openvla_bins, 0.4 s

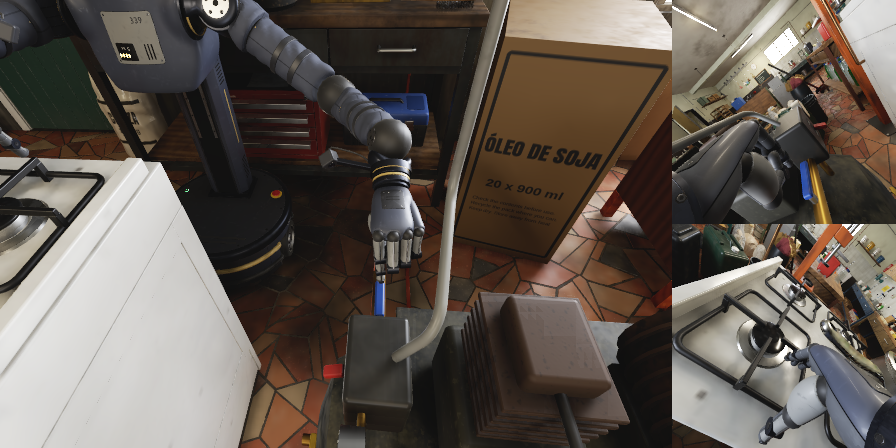R -514 -76 526, 4 68 73, -10 73 -68, 96, tips 15 -12 123, 21 106 124, 4 106 125, -13 107 122, -28 104 102. L 73 80 552, 2 94 33, 4 -33 94, 0, tips 21 -44 80, 18 -47 124, 6 -44 74, -10 -40 66, -22 -38 60. Camera 1229, -4 -68 -73

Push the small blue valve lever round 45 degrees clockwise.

128 128 128 128 128 128 255 128 128 128 128 128 128 128 128 128 128 128 128 128 128 128 128 130 127 127 128 127 0 128 128 128 128 128 128 128 128 128 128 128 128 128 128 128
